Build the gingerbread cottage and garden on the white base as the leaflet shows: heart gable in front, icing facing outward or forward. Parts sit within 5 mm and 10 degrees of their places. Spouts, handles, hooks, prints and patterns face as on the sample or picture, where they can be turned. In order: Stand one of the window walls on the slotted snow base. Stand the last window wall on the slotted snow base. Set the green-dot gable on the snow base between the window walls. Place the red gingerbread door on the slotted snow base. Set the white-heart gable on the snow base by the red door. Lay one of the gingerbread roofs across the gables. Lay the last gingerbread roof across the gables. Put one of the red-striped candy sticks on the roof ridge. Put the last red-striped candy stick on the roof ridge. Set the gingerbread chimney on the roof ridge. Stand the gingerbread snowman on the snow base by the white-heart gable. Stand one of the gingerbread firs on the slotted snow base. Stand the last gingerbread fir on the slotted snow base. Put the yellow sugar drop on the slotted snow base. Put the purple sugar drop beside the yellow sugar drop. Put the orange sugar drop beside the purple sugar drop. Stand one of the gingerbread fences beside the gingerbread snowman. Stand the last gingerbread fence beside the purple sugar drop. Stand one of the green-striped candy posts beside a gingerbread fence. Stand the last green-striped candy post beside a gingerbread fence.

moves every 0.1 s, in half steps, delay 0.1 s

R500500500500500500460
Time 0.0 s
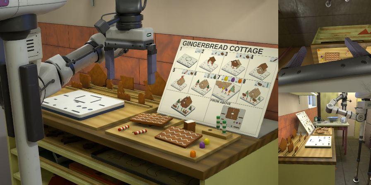C515 R494564517501600500417501556110e481548597

R494496511e485492511
R484490527502502499500e460478529
R467492554e417464555
R450502584503504497500e369460579
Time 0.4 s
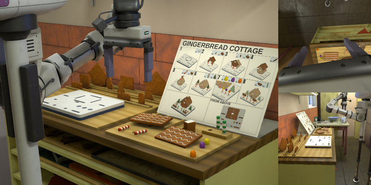C515 R492563521501600500417501556098e477546599

R439512604503506497500e329468588
R432518612503506497500e307480573
R433522614504504498500e297496556
R433522614505504498500e292506534
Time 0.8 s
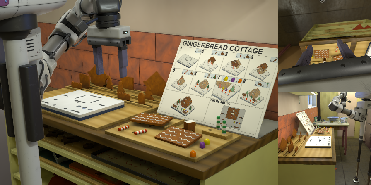C515 R479565543504600503420502559070e444540616

R431522614505506498500e289514509
R431524614505506498500e289522485
R433524614505506496500e298526459
R433524615505504498500e312524437
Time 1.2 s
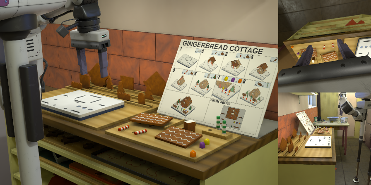C515 R465570567507600506422502563070e401543619

R433522615505504498500e330520419
R433522615505506498500e352512404
R433524615505506496500e371504393
R433526615505504498500e397496397
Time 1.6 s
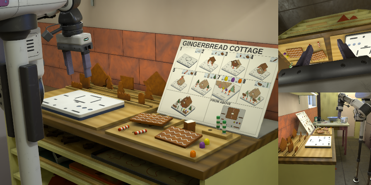C515 R451575591509599508425501566070e365548603

R437526609507504497500e432514427
R445528602505504498500e457538462
R459530580504504498500
R474528553504502498500
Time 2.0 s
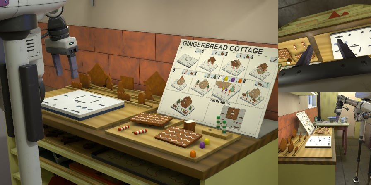C515 R438581613512599511427501569070e348552587

R489520529
hold
hold
R500500500
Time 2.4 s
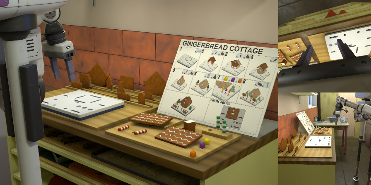C515 R436584618512598512428501569070e346557587

hold
B501502500
B505507500
B510514500
B516521500
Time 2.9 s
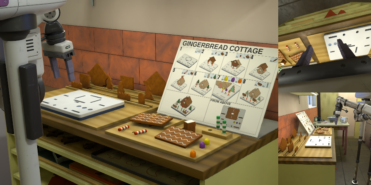C515 R435584620512598513428500569070e346557588

B520527500
B524532500
B527536500
B529539500
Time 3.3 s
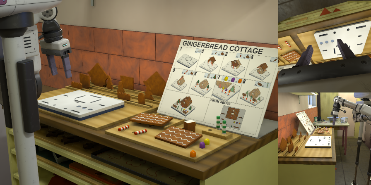C515 R430584634512598512428500569070e341557600

B530541500
B531542499
B530541499
B529539500
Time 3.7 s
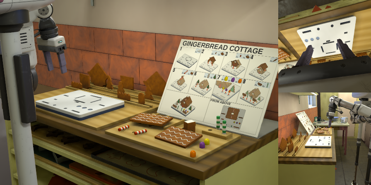C515 R424584651512598512428500569070e334557620

B527536500
B524532500
B520527500
B515521500
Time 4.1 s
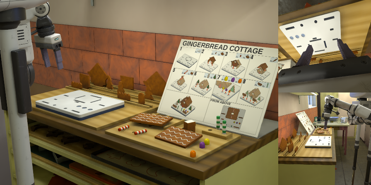C515 R417585671512598512428500569070e328557638

B510514500
B505507500
hold
hold
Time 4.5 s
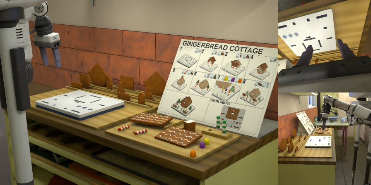C515 R414585677512598512428501569070e325557646

hold
hold
R501498502500500500462
R501484508498494501500
R505472520497486499500
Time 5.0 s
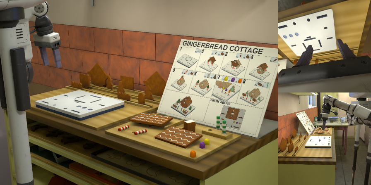C515 R414584677512598512428500569070e325557646

R513478549495468498500
R524490577491452500500
R532506600489440500500
R536520609489434500500
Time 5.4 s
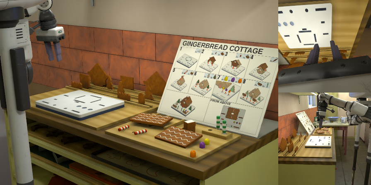C515 R417580687510599510415504552032e330551651

R537528613489430500500
R538530614491430500500
R538532614492432501500
R538534614493432503500
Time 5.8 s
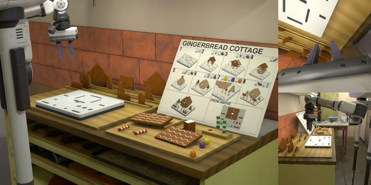C515 R425585710506600506400506505032e344547662

R540536614493432503500
R538542610495434504500
R533550597497442503500
R527554580497452503500
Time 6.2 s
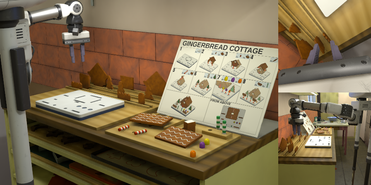C515 R432591730503600502407503463032e363547674

R517550554499468503500
R510542528501484502500
R504526509502494499500
R501510502502498499500
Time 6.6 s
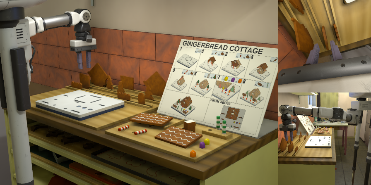C515 R437602745500600500422500437032e374552679

hold
hold
R497510497500502500500
R493524494500506500500
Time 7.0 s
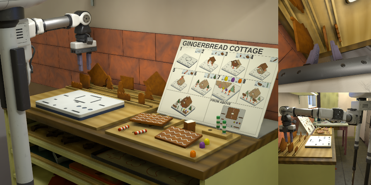C515 R437603745500600501423501436032e374553680

R493538494
R497546497
R500540500
R500528500
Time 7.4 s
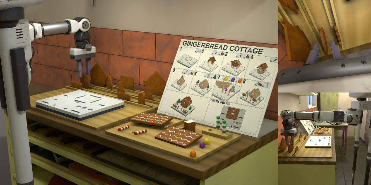C515 R436611744500600501421501438032e372556680

R500514500
hold
R500500500
R500500500500500500468
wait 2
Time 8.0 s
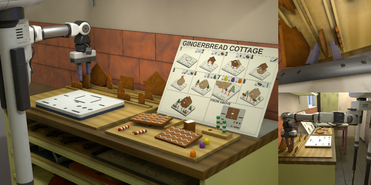C515 R436614744500600501421501438032e371558680

hold
hold
hold
hold
